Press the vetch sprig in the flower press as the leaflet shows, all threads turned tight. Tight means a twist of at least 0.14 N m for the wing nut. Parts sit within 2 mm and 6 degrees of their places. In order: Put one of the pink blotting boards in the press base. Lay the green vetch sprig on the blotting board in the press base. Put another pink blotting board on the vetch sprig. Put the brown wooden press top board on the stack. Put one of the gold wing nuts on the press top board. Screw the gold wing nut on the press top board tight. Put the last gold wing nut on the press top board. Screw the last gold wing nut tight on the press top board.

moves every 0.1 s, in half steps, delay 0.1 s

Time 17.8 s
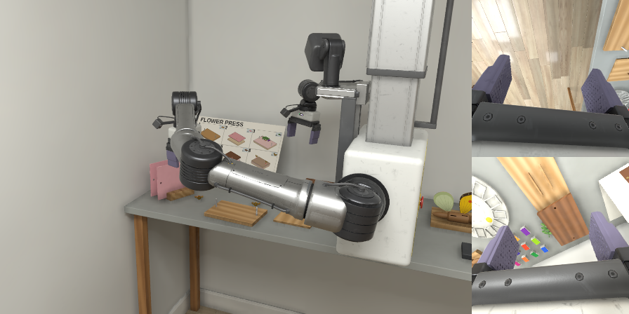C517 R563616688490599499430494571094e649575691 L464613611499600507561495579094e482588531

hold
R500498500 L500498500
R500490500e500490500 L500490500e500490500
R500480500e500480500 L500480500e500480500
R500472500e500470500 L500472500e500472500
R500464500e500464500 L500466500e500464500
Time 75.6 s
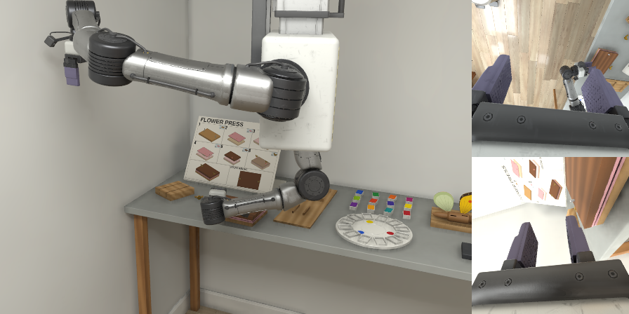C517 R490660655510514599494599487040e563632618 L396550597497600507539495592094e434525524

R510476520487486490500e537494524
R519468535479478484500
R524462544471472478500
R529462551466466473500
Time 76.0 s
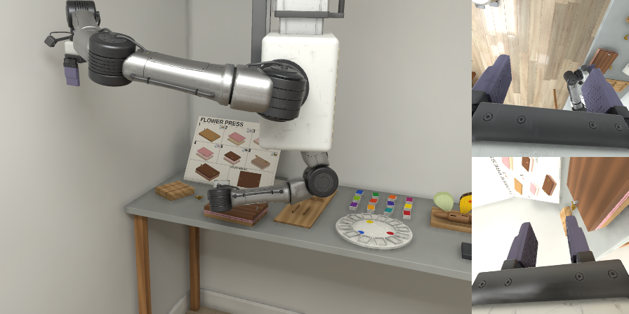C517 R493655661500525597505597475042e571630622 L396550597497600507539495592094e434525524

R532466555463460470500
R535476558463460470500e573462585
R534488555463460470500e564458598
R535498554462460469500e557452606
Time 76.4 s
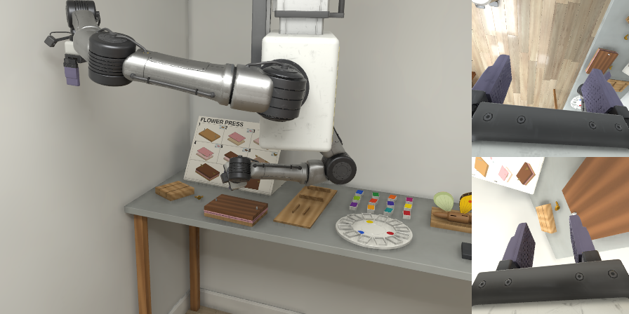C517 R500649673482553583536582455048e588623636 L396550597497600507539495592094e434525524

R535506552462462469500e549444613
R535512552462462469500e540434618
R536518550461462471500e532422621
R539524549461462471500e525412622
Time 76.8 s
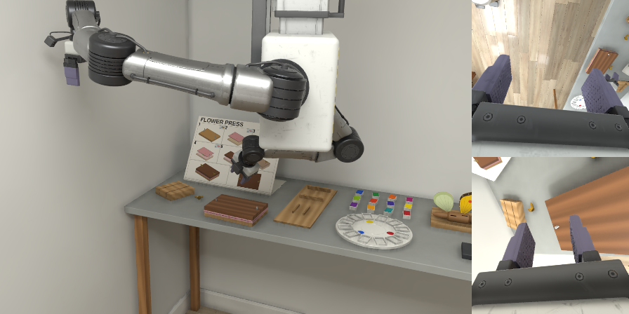C517 R507650684477578558567556451048e598611660 L396550597497600507539495592094e434525524

R541530550462462469500e511406618
R541536550460462468500e496406613
R541546550460462468500
R540558547463464472500
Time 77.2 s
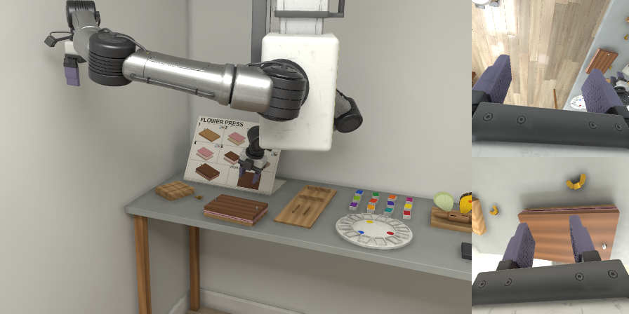C517 R516657695485595526589525463048e601591686 L396550597497600507539495592094e434525524

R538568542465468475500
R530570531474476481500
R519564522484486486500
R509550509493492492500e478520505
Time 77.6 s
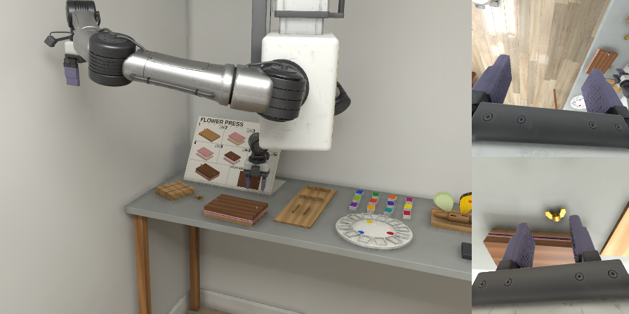C517 R523672704498600503598502480048e592579703 L396550597497600507539495592094e434525524

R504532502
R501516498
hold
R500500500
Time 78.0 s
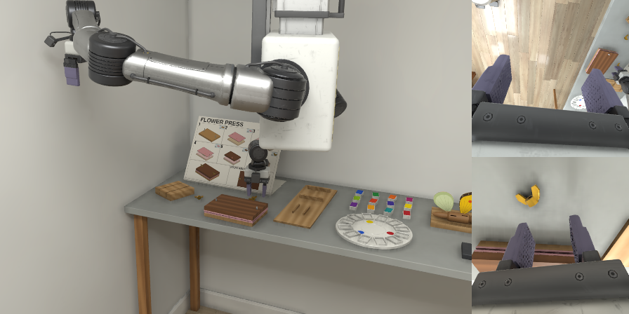C517 R523678705500600501598500482048e589583703 L396550597497600507539495592094e434525524

hold
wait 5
R498490504497494501500
R496480509497486501500
R493484521497476501500
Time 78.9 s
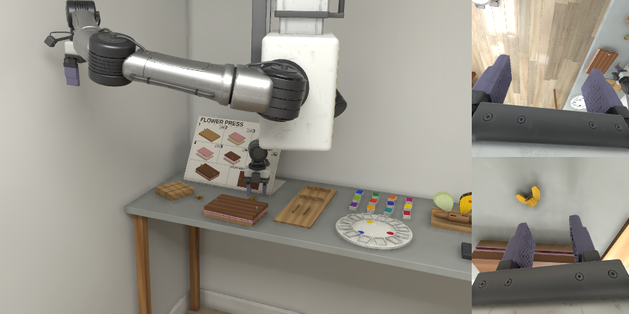C517 R524677705500600500599500484048e589582704 L396550597497600507539495592094e434525524

R488498525496470500500
R488504525496468500500
R490506522497472501500
R496514514498480499500
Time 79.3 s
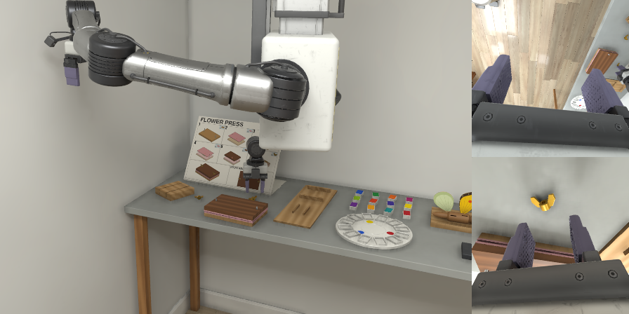C517 R521676710500600497600500504048e584576710 L396550597497600507539495592094e434525524

R497520505498490499500
R497514501
hold
hold
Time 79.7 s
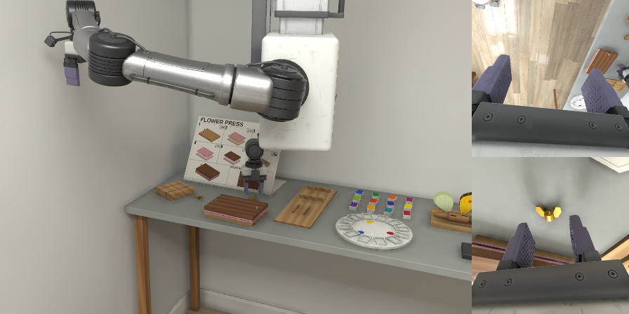C517 R520679711501600496599500514048e580577711 L396550597497600507539495592094e434525524

R500506500
R500514500
R501520498
R501524498502500501500
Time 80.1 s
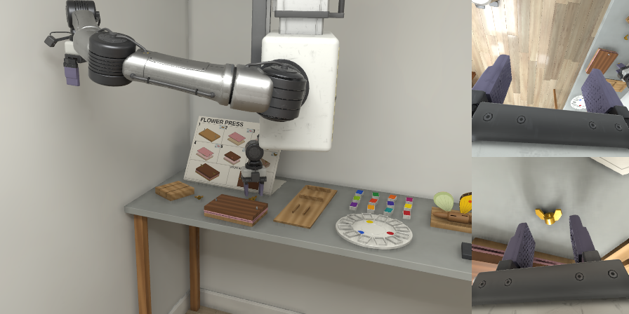C517 R521681712501600496599500514048e580578711 L396550597497600507539495592094e434525524

R502526501
R500524500
R500516500
R500510500
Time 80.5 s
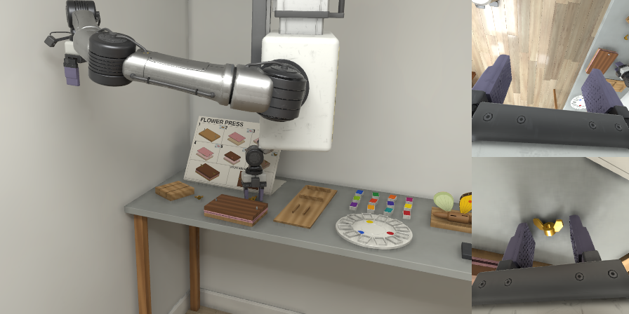C517 R521686711500600497599500514048e579583709 L396550597497600507539495592094e434525524

hold
R500502500
R500502500500502500497
hold
hold
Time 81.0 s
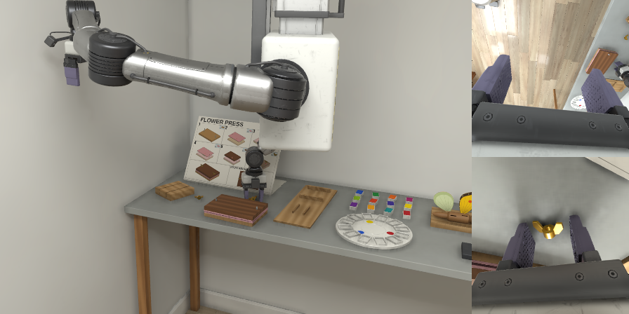C517 R521687711500600497599500513047e579584708 L396550597497600507539495592094e434525524

R500502500500500500497
hold
R500502500500500500497
hold
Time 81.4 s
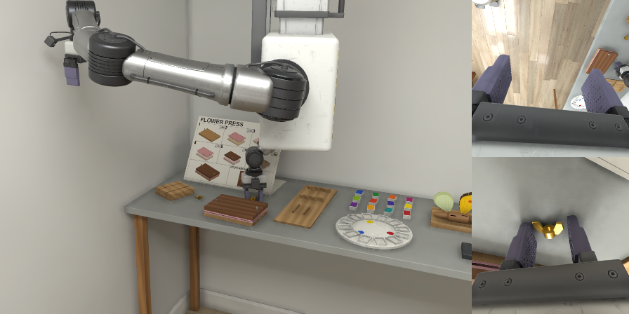C517 R521687711500600497599500513040e579584708 L396550597497600507539495592094e434525524

R500502500498500499497
hold
R500502500500500500497
hold
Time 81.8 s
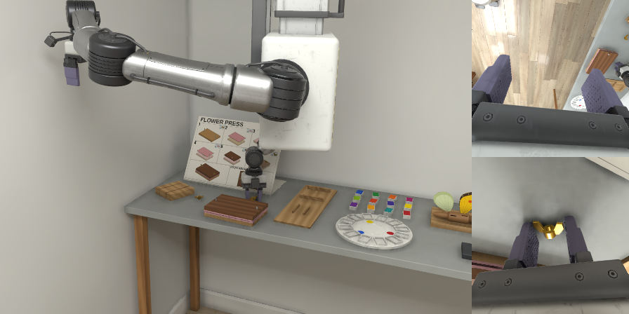C517 R521687711500600497599500513037e579584709 L396550597497600507539495592094e434525524

R501502498500500500497
hold
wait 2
R503500499500494500500
R503498499498488499500
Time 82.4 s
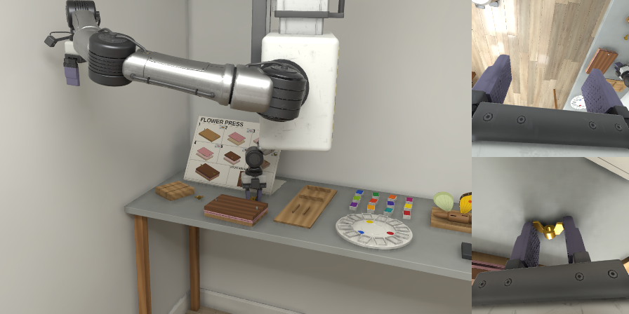C517 R521687711500600497599500514034e579584708 L396550597497600507539495592094e434525524

R502496501498480499500
R502496501500474500500e494490508
R504498502500468500497
R504498500500466500500
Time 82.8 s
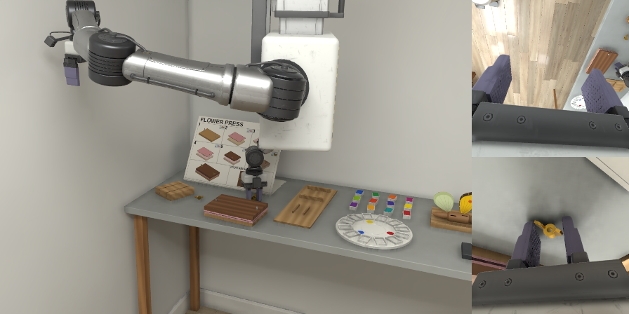C517 R521686711501600497595500530032e578582710 L396550597497600507539495592094e434525524

R503500504500466500500
R504502502500468500500
R502502501500478500500
R500500500500490500497
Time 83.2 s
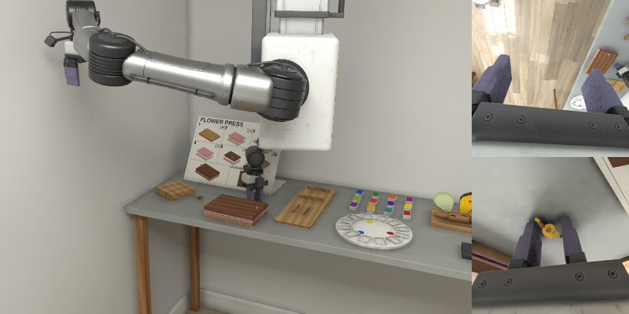C517 R522686712502600497585500552029e575579713 L396550597497600507539495592094e434525524

hold
R500500500
hold
R500492500
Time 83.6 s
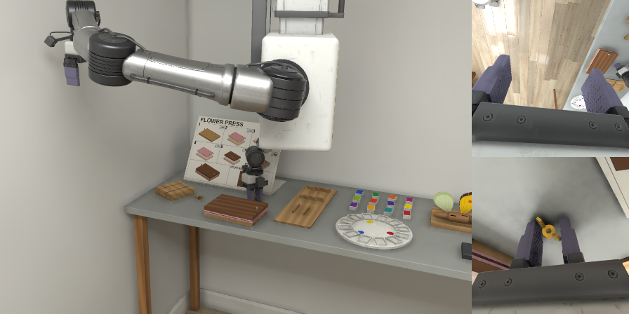C517 R522686712502600497584500554026e574578714 L396550597497600507539495592094e434525524

R500480500
R500474500500500500503
R500472500500500500522
R500480500
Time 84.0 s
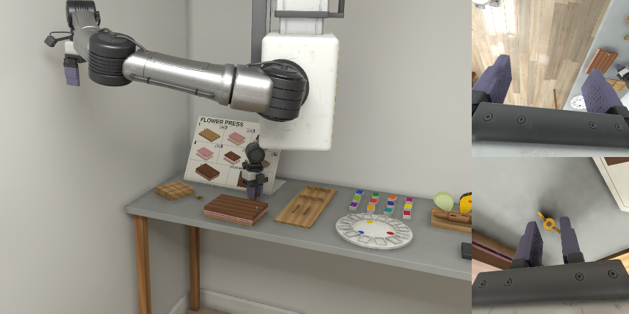C517 R522683712502600497584500554026e574574715 L396550597497600507539495592094e434525524

hold
R500498500
hold
hold
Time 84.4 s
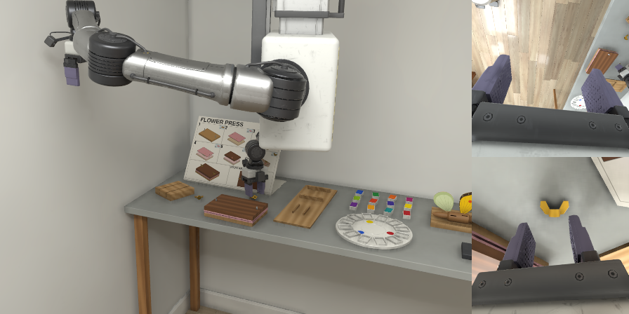C517 R522680712502600497584500554048e574571716 L396550597497600507539495592094e434525524

hold
hold
R499488506505504503500
R497478512513508506500
R495480520519514511500
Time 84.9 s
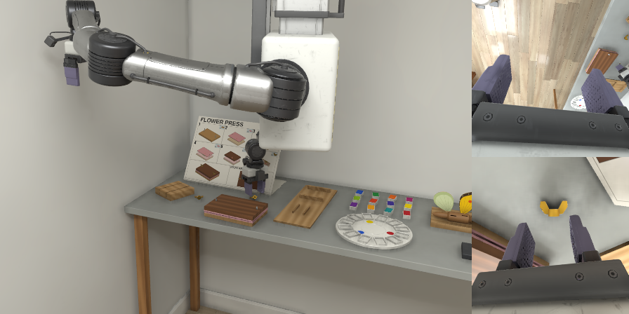C517 R522678713500600500585499552048e574571717 L396550597497600507539495592094e434525524

R495488524525518514500e547520471
R495492524526518514500e550532464
R496496522524516511500e540532466
R497506516516510508500
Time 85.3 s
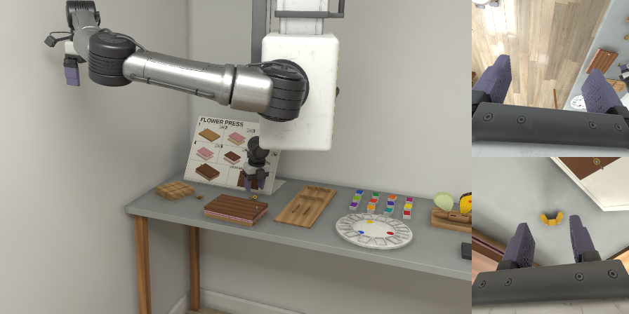C517 R521675718492598518591500541048e583573712 L396550597497600507539495592094e434525524

R496516509509504504500
R498514504
hold
hold
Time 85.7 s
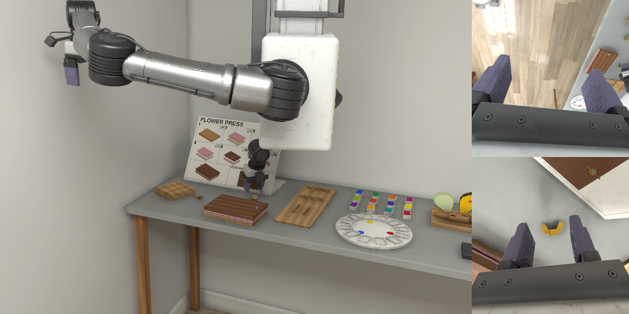C517 R520678720490597524592500538048e585578708 L396550597497600507539495592094e434525524

hold
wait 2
R499506502
R497514501
R497520501499502502500
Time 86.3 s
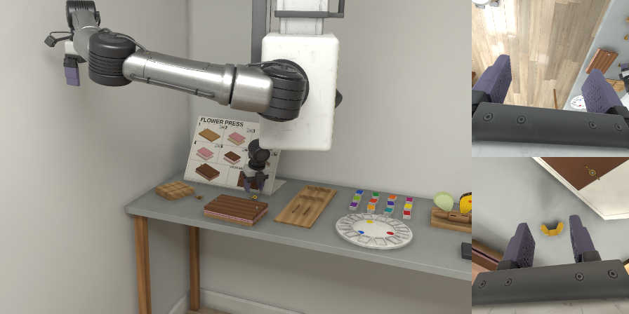C517 R520678720490597524592500538048e585578708 L396550597497600507539495592094e434525524

R498524504
R498526504
R497522501
R500516500
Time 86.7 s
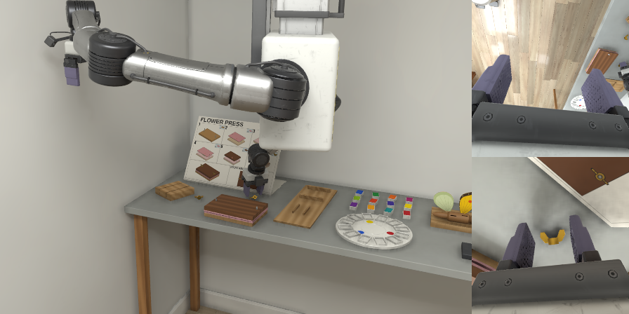C517 R520683720490597524593500538048e584582707 L396550597497600507539495592094e434525524

R501510503
R499506502
hold
R500502500500500500497
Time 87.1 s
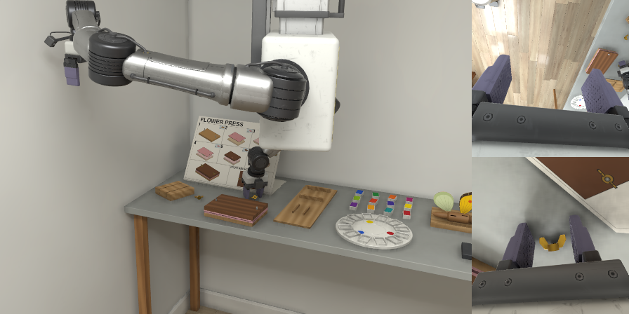C517 R520686721490597524593500537048e583584706 L396550597497600507539495592094e434525524

hold
hold
hold
R498500499500500500497
hold
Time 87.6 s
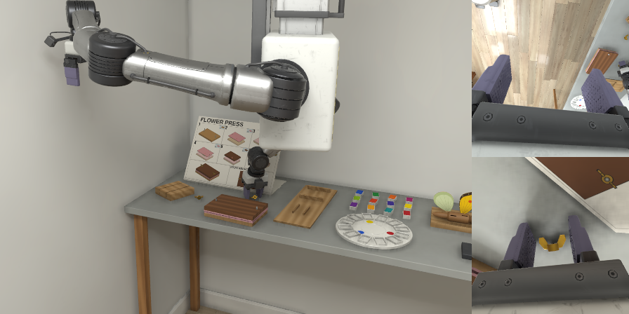C517 R520686721490597524593500537045e583584706 L396550597497600507539495592094e434525524

R500500500499500502497
hold
R500502500500500500497
hold
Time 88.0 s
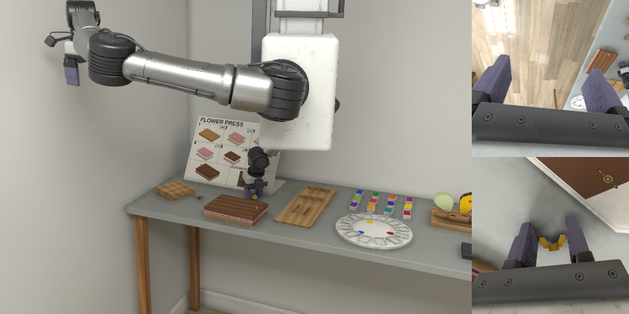C517 R520686721490597523593501537039e583584706 L396550597497600507539495592094e434525524

R498502499500500500497
hold
R498500499502498501500
R498500499505496503500
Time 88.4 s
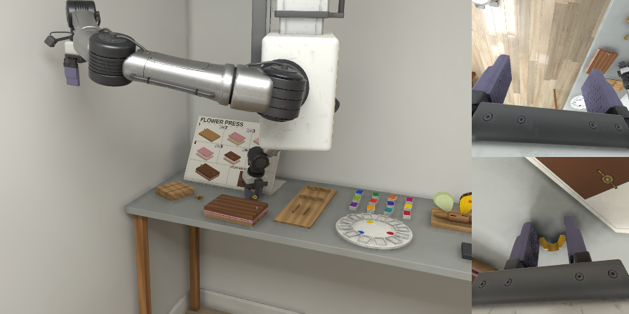C517 R520686721490597524593500538035e583584706 L396550597497600507539495592094e434525524

R500498500507492503500
R500496500513486506500
R498492499515484509500
R497492496519480511500
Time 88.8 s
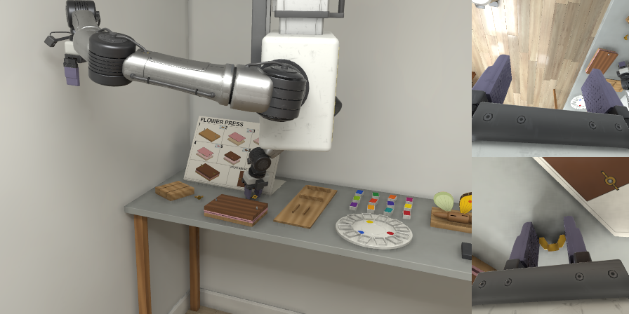C517 R519685721485594530589500545035e585585705 L396550597497600507539495592094e434525524

R497492496521478512500
R497494496520476514500e536518461
R499496497520476514500
R499496497521478516500
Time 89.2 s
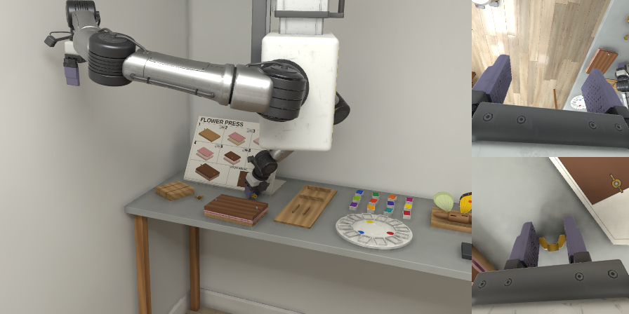C517 R519683720471587540581500559035e591587699 L396550597497600507539495592094e434525524

R496496498518478517500
R499500497517478517500
R501500498517480517500
R502500496513484515500
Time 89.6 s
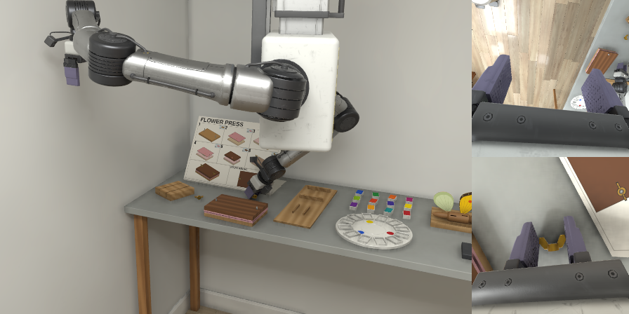C517 R519683720453576544569501572035e598591689 L396550597497600507539495592094e434525524

R499500497508486511500
R497500501507490508500
R500500500506492505513
R501500498503496504500
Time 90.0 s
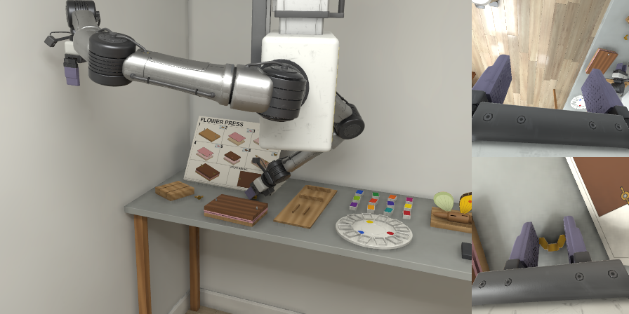C517 R518683719444569545562500578035e602596680 L396550597497600507539495592094e434525524

hold
hold
hold
hold
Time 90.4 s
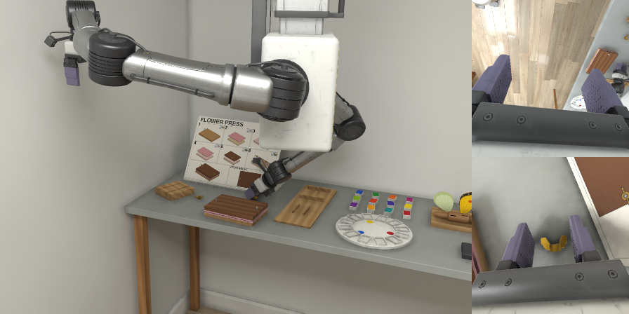C517 R519683719442569544561500579048e603596679 L396550597497600507539495592094e434525524

hold
hold
R498502499
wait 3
R500488500496500494500
R499472502491500487500
